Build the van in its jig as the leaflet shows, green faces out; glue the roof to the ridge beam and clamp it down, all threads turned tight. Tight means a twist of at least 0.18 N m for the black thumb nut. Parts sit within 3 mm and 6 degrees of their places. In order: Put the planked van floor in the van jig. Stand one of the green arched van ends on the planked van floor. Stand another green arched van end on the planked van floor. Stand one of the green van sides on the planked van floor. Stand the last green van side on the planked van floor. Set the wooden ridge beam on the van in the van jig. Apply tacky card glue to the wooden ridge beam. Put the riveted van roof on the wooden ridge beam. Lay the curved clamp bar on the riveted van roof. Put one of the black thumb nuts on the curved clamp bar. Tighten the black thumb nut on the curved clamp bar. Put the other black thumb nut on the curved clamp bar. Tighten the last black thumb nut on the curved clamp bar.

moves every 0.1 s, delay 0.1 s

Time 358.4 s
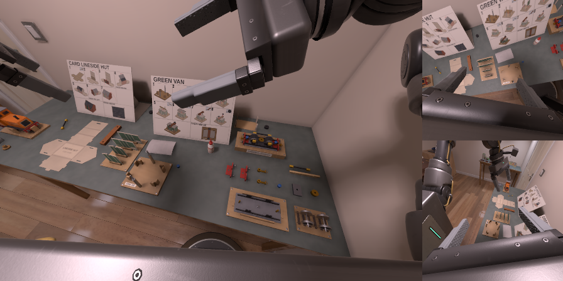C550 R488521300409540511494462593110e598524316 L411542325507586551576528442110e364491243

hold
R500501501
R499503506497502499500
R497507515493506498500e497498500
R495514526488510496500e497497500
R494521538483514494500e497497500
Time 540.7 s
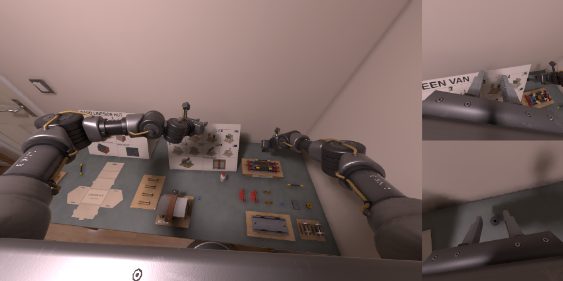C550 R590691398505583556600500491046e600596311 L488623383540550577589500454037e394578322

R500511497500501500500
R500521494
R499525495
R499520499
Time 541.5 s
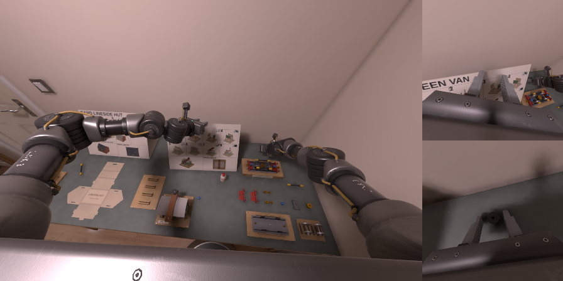C550 R590702397505583555600500490046e591604309 L488623383540550577589500454037e394578321

R500500500
R500500500500500500470
hold
hold
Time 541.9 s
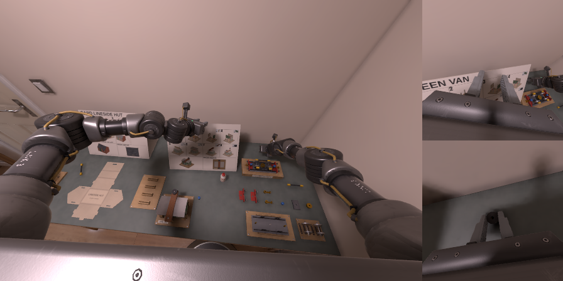C550 R590702397505583555600500490024e590605310 L488623383540550577589500454037e394578322

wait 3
R500491500
R499479500
R497463499500499500500
R491452496500498500500e539461503 L501499499
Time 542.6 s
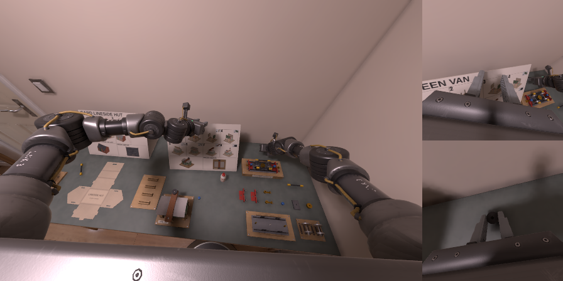C550 R590699397505583556600500490024e595601310 L488623383540550577589500454037e394578321

R483442495500496500500
R475439493500495500500
R468439492500493500500
R462442491499492500500
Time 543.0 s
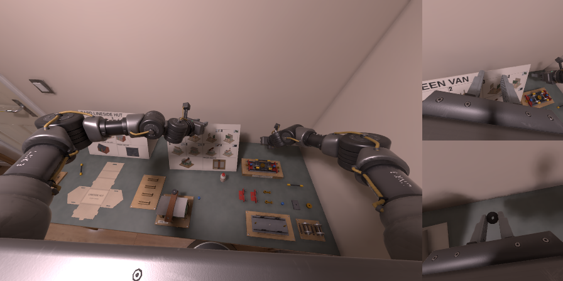C550 R584677395503583556600500495024e610585311 L488623383540550577589500454037e394578322

R458445490499491500500
R455448489499491500500
R451450488500490500500
R448452487500489500500e486470513
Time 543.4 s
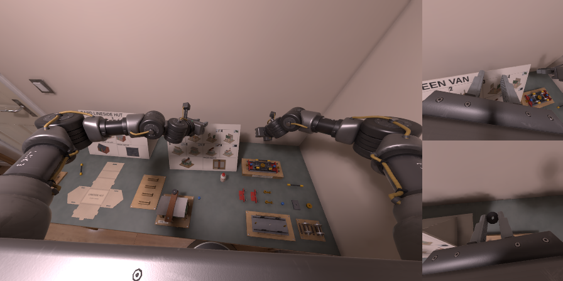C550 R565652390495583556600500508024e612570314 L488623383540550577589500454037e394578322

R446455486499488500500
R443458485499488500500
R442462485499488500500
R443466485500488500500
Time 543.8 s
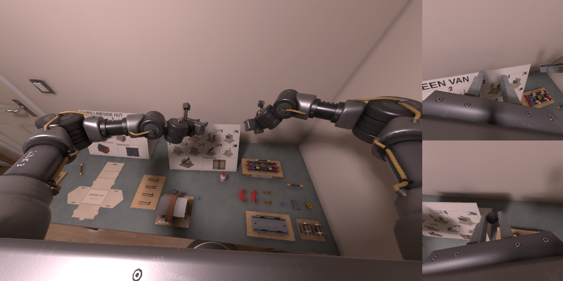C550 R546636385488583555597500523024e607562318 L488623383540550577589500454037e394578322

R450477487500490500500
R460489489500492500500
R476496494500495500500
hold
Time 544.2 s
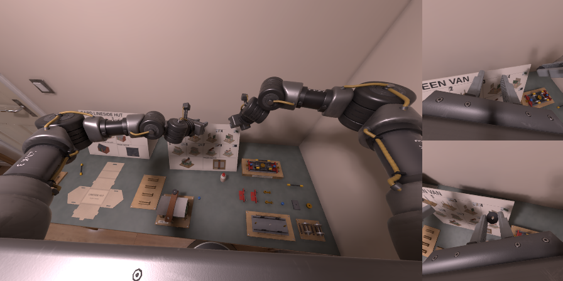C550 R526626380480583552593499536024e596556323 L488623383540550577589500454037e394578322

hold
hold
hold
B500500501
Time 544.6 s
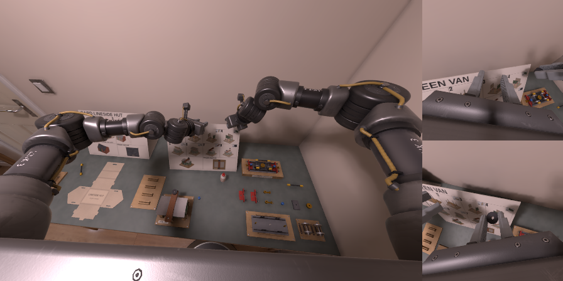C550 R524626379479583552593500538024e595556323 L488623383540550577589500454037e394578322

L499500500 B497500507
B491500518
R499499499 B484500532
L497498496 B477499545
